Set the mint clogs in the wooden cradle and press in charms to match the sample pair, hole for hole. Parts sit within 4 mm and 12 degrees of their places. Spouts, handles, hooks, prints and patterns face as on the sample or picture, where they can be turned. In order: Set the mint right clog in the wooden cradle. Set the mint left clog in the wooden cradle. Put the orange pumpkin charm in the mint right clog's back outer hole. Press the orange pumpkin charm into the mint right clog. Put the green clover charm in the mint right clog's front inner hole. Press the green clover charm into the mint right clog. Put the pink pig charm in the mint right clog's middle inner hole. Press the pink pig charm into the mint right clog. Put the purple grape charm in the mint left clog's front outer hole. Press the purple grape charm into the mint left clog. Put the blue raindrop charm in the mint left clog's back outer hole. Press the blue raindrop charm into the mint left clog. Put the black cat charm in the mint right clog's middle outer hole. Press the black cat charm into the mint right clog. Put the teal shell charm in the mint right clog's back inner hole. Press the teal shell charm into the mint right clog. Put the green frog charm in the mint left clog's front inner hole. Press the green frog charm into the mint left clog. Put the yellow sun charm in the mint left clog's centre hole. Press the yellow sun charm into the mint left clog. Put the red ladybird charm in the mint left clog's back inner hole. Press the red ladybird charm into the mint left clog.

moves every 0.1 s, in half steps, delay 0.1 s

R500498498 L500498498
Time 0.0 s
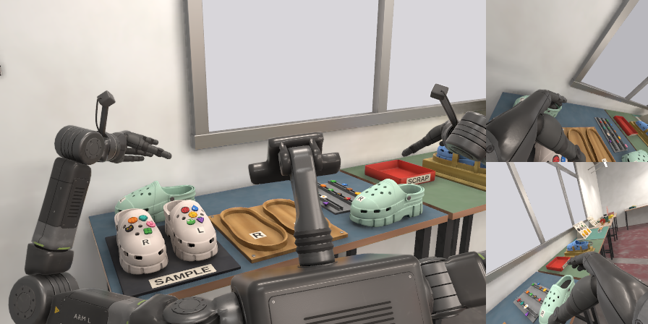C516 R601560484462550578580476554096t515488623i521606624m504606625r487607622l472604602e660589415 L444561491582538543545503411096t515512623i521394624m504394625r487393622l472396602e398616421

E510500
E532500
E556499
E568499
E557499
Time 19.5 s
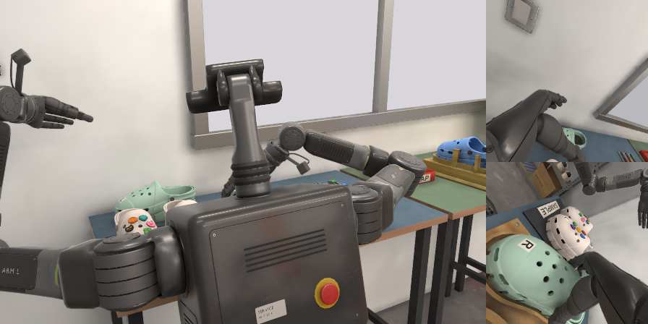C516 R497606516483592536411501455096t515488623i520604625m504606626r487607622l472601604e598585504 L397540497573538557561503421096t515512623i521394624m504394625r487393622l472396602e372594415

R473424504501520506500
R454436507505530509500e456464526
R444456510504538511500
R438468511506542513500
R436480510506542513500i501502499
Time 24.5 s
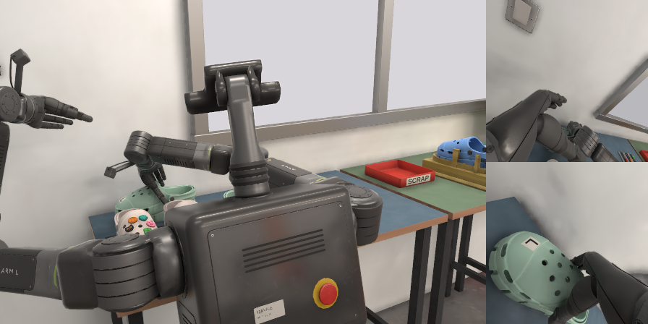C516 R429613550536591518458499591096t515488623i521602626m504606626r487607622l472601604e499576501 L396540497573538557561503421096t515512623i521394624m504394625r487393622l472396602e372594415

Ri500506498
Ri500507498
R504498499t501500500i500503499
hold
hold
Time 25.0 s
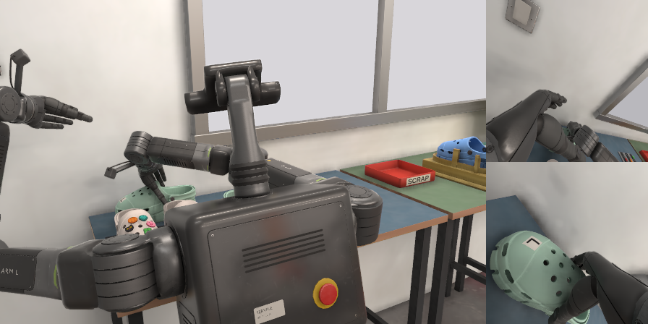C516 R429613550537591517457500590096t515488623i521606624m504606626r487607622l472601604e499576500 L396540497573538557561503421096t515512623i521394624m504394625r487393622l472396602e372594415

Rt500505501i500495501m500496499r500495500l500495503
Rt499509501
Rt499509501i500495501m500495500r500496500l500495502
Rt500506500i500494500m500494500r500496500l500495502
Rt500506500m500494500r500496500l500494502
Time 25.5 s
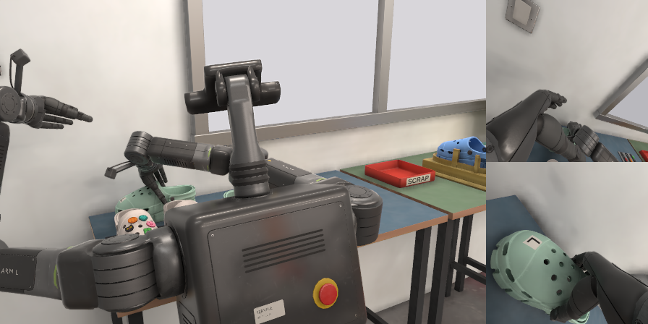C516 R429613550537591517457500590088t515497624i521600625m504601625r487602622l473593608e499576501 L396540497573538557561503421096t515512623i521394624m504394625r487393622l472396602e372594415

Rt500503500i500495500m500495500r500496500l499494501
Rt500501500i500495500m500500501r500496500l499497500
Rt500510501i500496501m500498501r500492500l499507498
Rt500519501i500494501m500496500r500499500
Rt500526500i500491501m500493500r500499500
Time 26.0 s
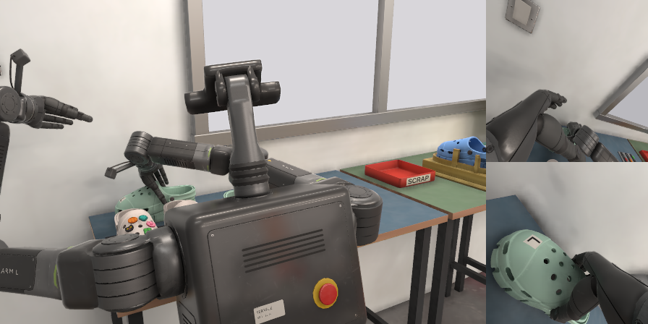C516 R429613550537591517457500590083t516498624i521594625m504597626r487596622l473588610e499576501 L396540497573538557561503421096t515512623i521394624m504394625r487393622l472396602e372594415

Ri500490501m500494500r501498500
Ri500489501
Ri500488501m500493500r501496501
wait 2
R502482498
R502464498
R506440499500498500500e494464489
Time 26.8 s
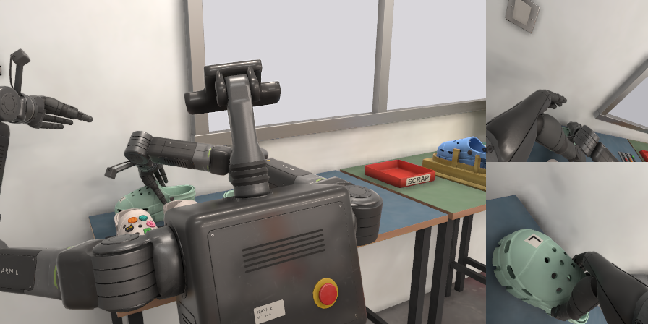C516 R429613550537591517457500590080t516501624i521595625m505596625r487598622l472593608e499576501 L396540497573538557561503421096t515512623i521394624m504394625r487393622l472396602e372594415

R513426496500496500500
R525406494500490500500
R540398490500484502500e552438520
R562398489500474502500e585438539
R583408485500466500500e610450549
